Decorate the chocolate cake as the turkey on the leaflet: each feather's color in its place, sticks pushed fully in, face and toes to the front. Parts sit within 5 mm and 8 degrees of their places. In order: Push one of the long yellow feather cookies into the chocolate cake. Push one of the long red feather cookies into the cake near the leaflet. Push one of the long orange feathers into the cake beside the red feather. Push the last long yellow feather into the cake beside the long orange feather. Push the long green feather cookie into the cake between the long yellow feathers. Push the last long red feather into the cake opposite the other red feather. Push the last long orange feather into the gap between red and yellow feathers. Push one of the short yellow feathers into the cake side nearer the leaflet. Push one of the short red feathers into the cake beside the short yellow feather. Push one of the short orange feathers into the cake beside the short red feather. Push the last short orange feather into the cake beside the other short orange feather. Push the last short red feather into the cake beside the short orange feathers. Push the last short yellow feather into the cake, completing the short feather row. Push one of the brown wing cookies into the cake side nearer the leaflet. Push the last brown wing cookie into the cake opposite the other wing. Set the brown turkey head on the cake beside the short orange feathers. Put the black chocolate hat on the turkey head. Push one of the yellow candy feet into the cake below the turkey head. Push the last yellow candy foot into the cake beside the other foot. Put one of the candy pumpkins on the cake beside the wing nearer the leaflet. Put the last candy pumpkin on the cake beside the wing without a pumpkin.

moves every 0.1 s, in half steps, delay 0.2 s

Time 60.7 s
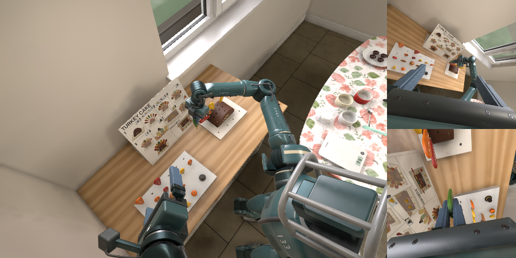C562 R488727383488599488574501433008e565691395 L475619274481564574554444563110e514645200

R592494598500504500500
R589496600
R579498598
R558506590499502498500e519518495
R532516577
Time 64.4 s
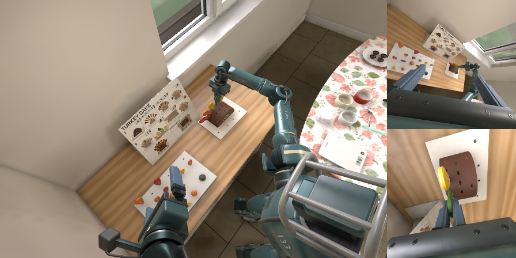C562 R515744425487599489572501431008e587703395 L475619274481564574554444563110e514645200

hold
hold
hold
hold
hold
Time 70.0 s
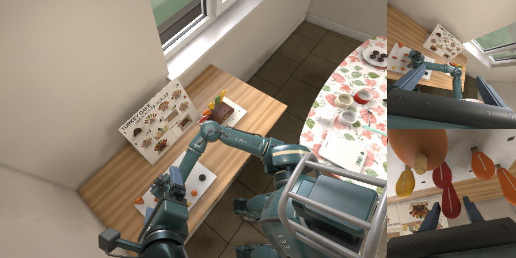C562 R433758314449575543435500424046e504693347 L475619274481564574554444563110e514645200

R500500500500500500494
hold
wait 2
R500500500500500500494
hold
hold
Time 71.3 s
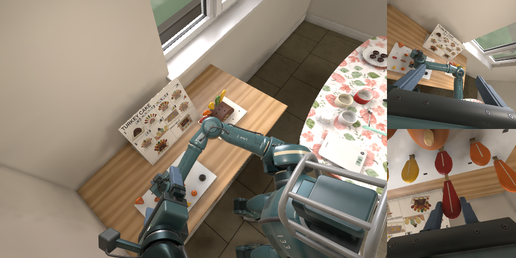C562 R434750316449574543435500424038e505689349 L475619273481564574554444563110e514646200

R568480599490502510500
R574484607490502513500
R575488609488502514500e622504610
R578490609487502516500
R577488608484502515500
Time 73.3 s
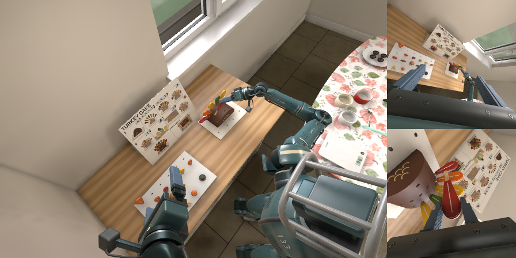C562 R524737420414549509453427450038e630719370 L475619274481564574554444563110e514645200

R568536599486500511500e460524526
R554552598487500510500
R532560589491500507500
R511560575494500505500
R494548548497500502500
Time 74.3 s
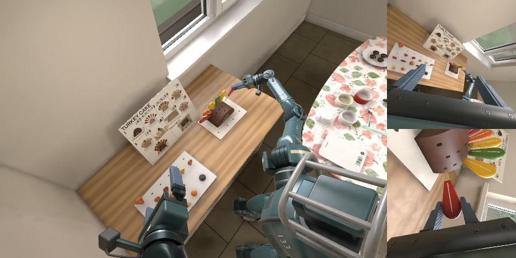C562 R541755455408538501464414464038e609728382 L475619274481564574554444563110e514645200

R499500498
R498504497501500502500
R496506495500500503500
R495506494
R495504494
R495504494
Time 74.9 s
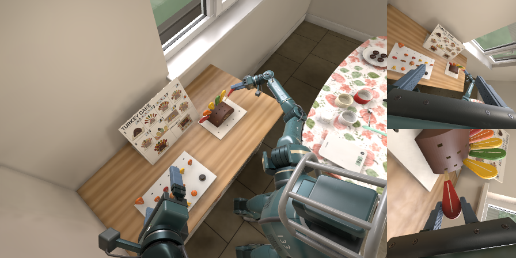C562 R541756454407538501465414463038e609729381 L475619274481564574554444563110e514645200

R495506494
R494506492
R492504493
R492504493
R492506493
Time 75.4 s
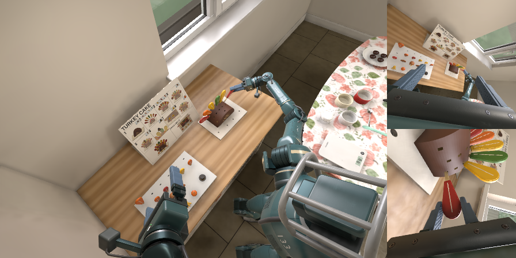C562 R540758452407537501465414464038e610730380 L475619274481564574554444563110e514645200

R494506492
R494506492
R494506492
R492506493
R492506493
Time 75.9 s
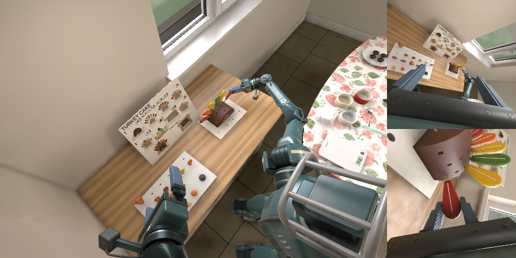C562 R538759451407537501465414464038e611732379 L475619274481564574554444563110e514645200

R492506493
R495504494
hold
R500500500
hold
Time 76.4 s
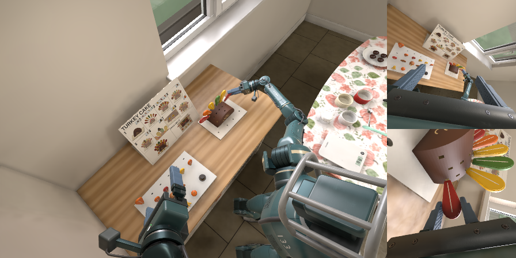C562 R536760449407537501465414464038e611733378 L475619274481564574554444563110e514645200

hold
hold
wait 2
R500500500500500500510
R500500500500500500509
hold
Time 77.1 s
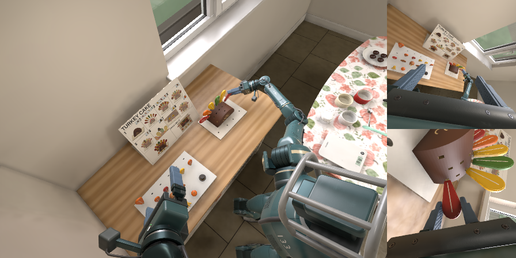C562 R536760449407537501465414464038e611733378 L475619274481564574554444563110e514645200

hold
hold
hold
R510496500
R533488500
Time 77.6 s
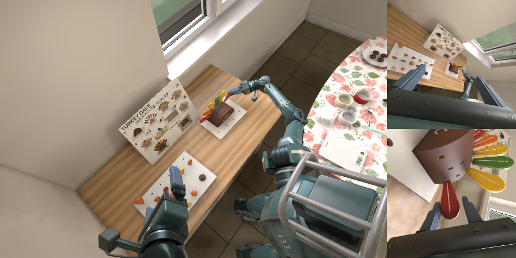C562 R536760449407537501465414464047e611733378 L475619274481564574554444563110e514645200

R549480497
R546480497
R530482489502500499500
R504480469505498496500
R476476447510496490500
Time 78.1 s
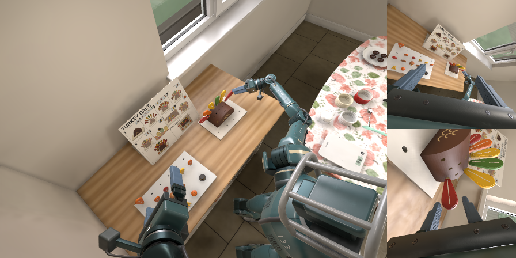C562 R544757449407537501465414464047e616731376 L475619274481564574554444563110e514645200

R453472427515492480500e543482474
R438472411520488474500e539468482
R429474403524486469500e532446498
R425478401526482465500e516428518
R422482401528476461500e496418537
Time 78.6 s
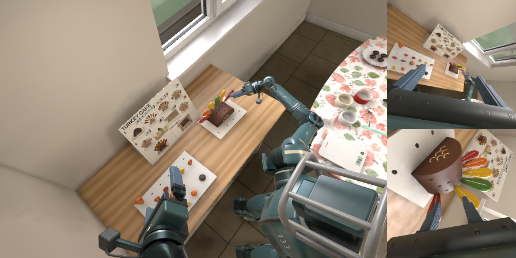C562 R537750433413549501456424452047e626726370 L475619274481564574554444563110e514645200

R423488402528474461500e473418549
R422494401526470459500e446426560
R422498401525468457500e416442568
R423500405524466456500e390456571
R424500407521462458500
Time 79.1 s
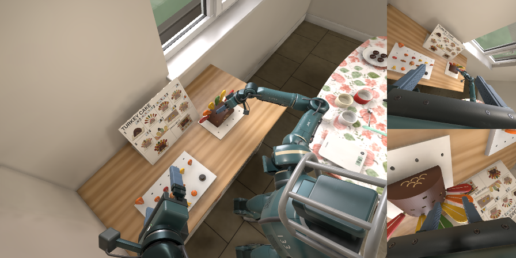C562 R516746406436577500449457426047e622705380 L475619274481564574554444563110e514645200

R423500405516458462500
R419500401511454466500
R419498401507454469500
R418498399502452473500
R417498400498452478500
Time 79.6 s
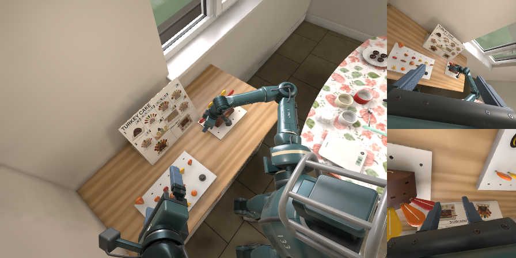C562 R495746380468595498471488405047e586697395 L475619274481564574554444563110e513645200

R414496400497452487500
R412496401496452495500e379494463
R411498402495454504500e394492459
R407496400496456514500
R408498402494458518500
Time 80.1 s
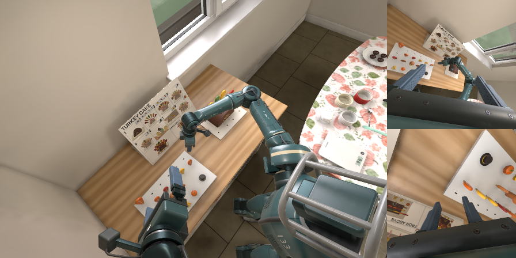C562 R473746352488599489513490401047e547696391 L475619274481564574554444563110e513645200

R406498403495460519500
R406496403496462521500
R405496402496464521500
R405498402495466519500
R405500404496470518500
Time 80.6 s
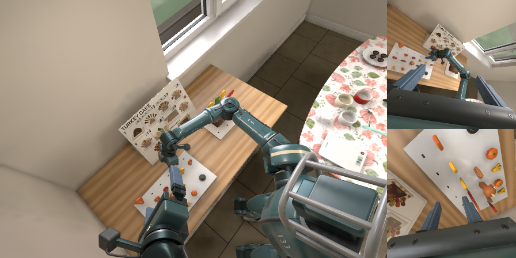C562 R448745325481596478551491415047e523696376 L475619274481564574554444563110e513645200

R408502409498474517500
R417508417500478516500
R434512432499484511500
R454520455
R473520475501498504500
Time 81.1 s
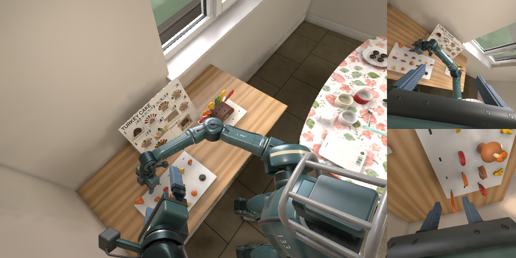C562 R426746302475592470572497431047e505699350 L475619274481564574554444563110e513645200

R488512494
R496504501
hold
R500500500
R498506497498500501472
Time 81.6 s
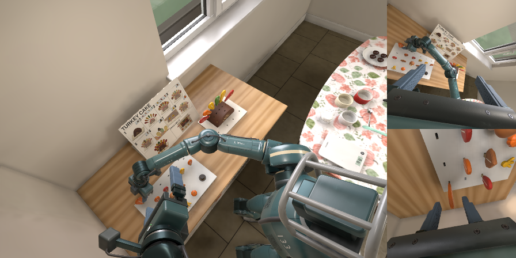C562 R417749293473591469576501435047e501700340 L475619274481564574554444563110e513645200

R488522491498502501500
R482538486
R481546482
R485544484
R491530489
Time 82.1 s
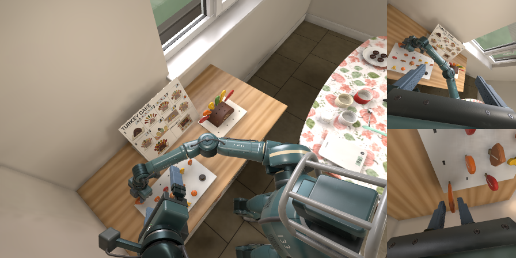C562 R415755291472591469575501434022e501703336 L475619274481564574554444563110e513645200

R493516495
hold
R500502500
hold
hold
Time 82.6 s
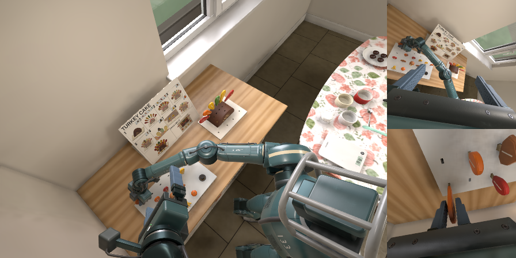C562 R413761289472591469575501434019e500706330 L475619274481564574554444563110e513645200

R500500500499500498494
hold
hold
R500500500500500500496
hold
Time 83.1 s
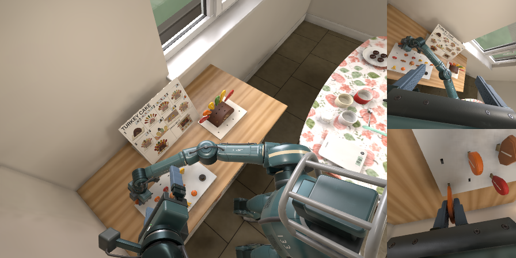C562 R413761289472591468575500434013e500706329 L475619274481564574554444563110e513645200

R500500500500500500497
hold
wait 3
R500478500
R501458502
R510456513500502500500
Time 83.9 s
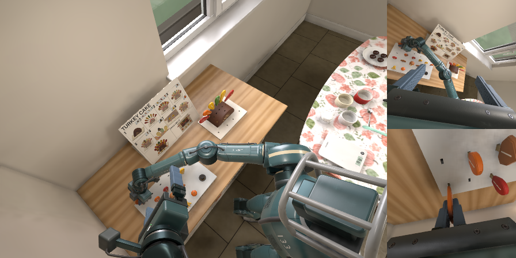C562 R413761289472591468575500434008e500706329 L475619274481564574554444563110e513645200

R521464527500506497500
R540470550498516491500
R556474571497524487500
R572476591498534484500
R582480601497542480500e556478611
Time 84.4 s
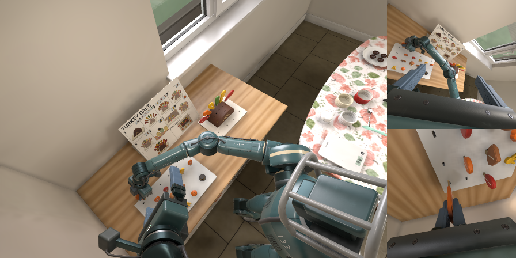C562 R416752293473591469573499432008e502701341 L475619274481564574554444563110e513645200

R587482607497548477500
R586484606499552476500
R586484606499556476500
R586486603500558477500
R586486603501560476500
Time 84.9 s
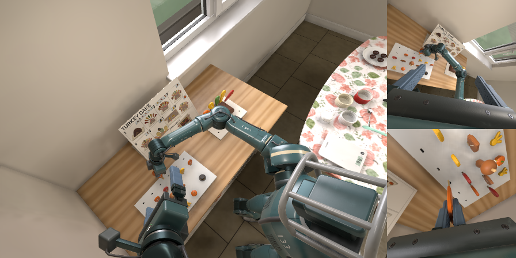C562 R438746321479595477537486408008e517696369 L475619274481564574554444563110e514645200

R585486601503564478500
R585488599502566480500
R588488599501566482500
R588490596500568484500
R587492592500568487500
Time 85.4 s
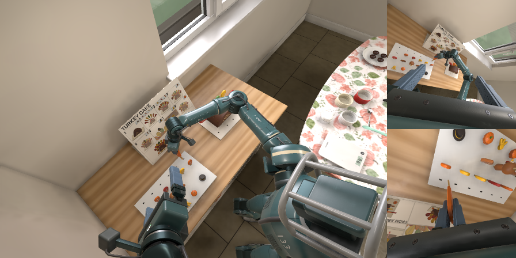C562 R461742349488598487479485403008e537694385 L475619274481564574554444563110e514645200

R589492590499568488500
R588492589500568490500
R590492589498570491500
R589494588495568494500
R589494588493566498500
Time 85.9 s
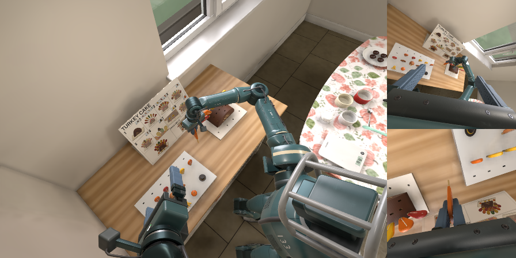C562 R485739374493599493424490435008e561695395 L475619274481564574554444563110e514645200

R589494588492566499500
R589494588489564499500e585514489
R589496590486564498500e577520485
R587498592486562498500
R587500592486558498500
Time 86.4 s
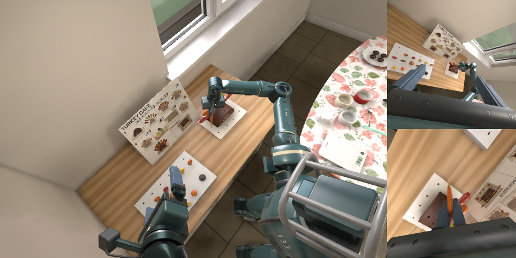C562 R508737398490599491401490493008e587698395 L475619273481564574554444563110e514646200

R587502594488556497500
R581506597488552497500e530504489
R571514600488546497500e508504497
R554522598490540497500e484502505
R525528587492532496500
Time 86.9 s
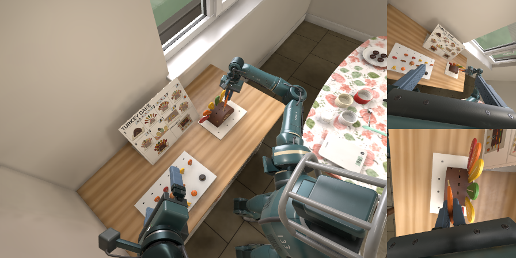C562 R532738424485598484412494547008e601700392 L475619273481564574554444563110e514646200

R497532574493524498500
R480530546498512497500
R476526521502504499500
R482514506
R491504502
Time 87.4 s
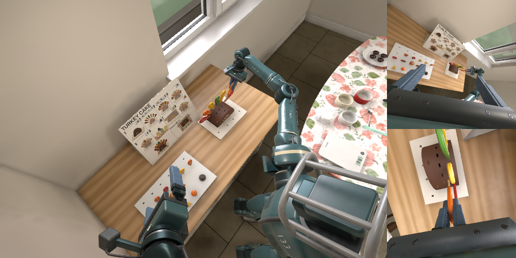C562 R538745445482597481428501569008e591699395 L475619274481564574554444563110e513645200

hold
hold
hold
R498504497
R495508497
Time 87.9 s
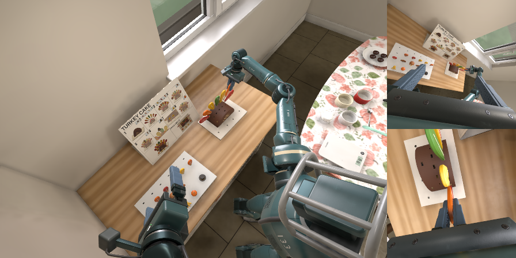C562 R535747446482597482428500569008e589699395 L475619274481564574554444563110e513645200

R495508497
R496506495
R496506495
R496506495
R493508495
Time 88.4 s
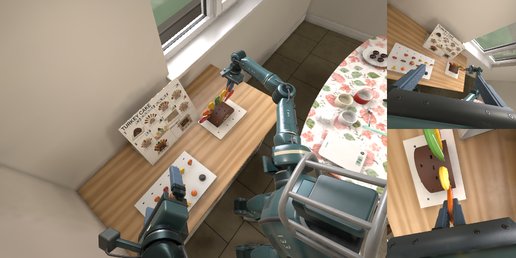C562 R534749445482597482428500569008e590699395 L475619274481564574554444563110e513645200

R495510494
R495510494
R496508495
R495508497
R493508495
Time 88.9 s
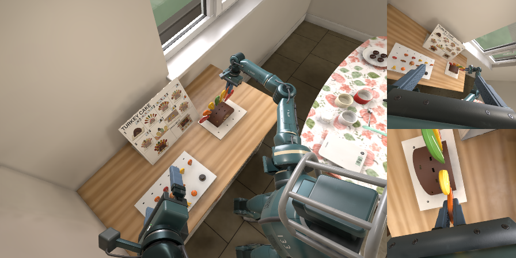C562 R533751443482597482428500569008e590699395 L475619274481564574554444563110e513645200

R495508494
R495508494
R496508495
R495508497
R496508495
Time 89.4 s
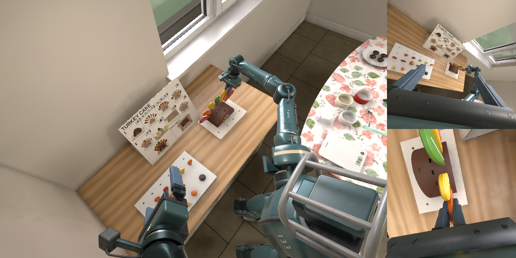C562 R532753442482597482428500569008e591699395 L475619274481564574554444563110e513645200

R496506495
hold
hold
hold
R500500500
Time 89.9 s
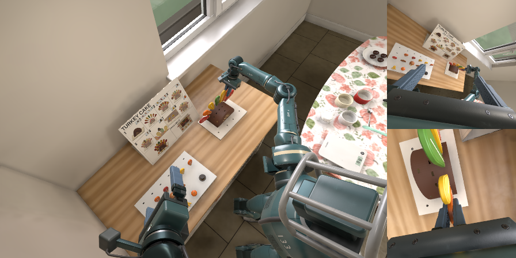C562 R531754441482597482428499569008e591699395 L475619274481564574554444563110e513645200

hold
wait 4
R498500501500500500519
hold
hold
hold
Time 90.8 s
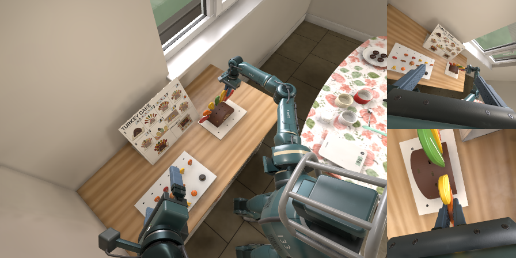C562 R531754441482597482428500569009e591699395 L475619274481564574554444563110e513645200

hold
hold
R504488502
R508462507
R512438506
R512426499
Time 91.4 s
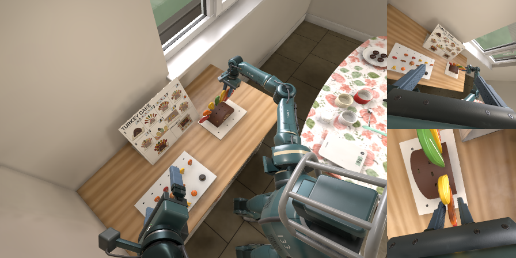C562 R531753442482597482428500569027e590699395 L475619274481564574554444563110e513645200

R506424478
R492430448498500501500
R476446417497498502500e529508492
R457466394494498502500e527510492
R446486382492498503500e516510495
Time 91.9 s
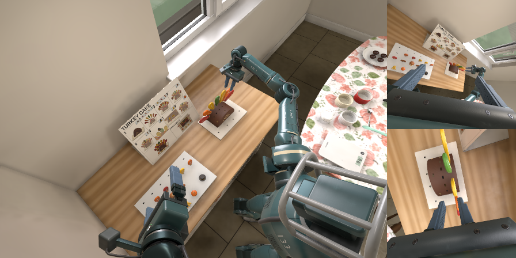C562 R532735437481597482428499569027e593698394 L475619274481564574554444563110e513645200

R436504380491498505500e506506498
R429516380491498505500e496502501
R423522382491498505500e481500505
R421526384489498506500
R421526387489498506500
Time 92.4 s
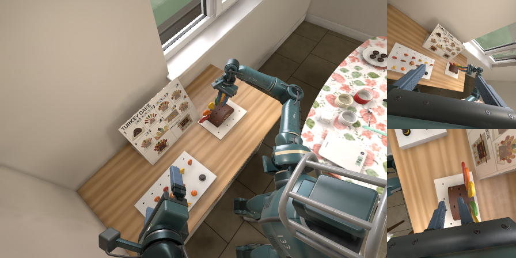C562 R518732407479595476427501568027e597700393 L475619274481564574554444563110e513645200

R421528387489498506500
R420530385492498506500
R418530386492498506500
R421530389491498505500
R421532387491500505500
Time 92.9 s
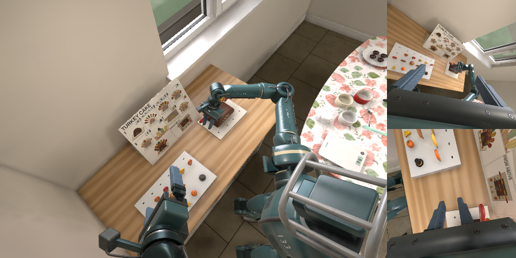C562 R497739376475591468425502566027e586698396 L475619274481564574554444563110e513645199

R421534389492500506500
R423536392494498505500
R429536400494498505500e405496483 Le501500502
R439536416
R455536439
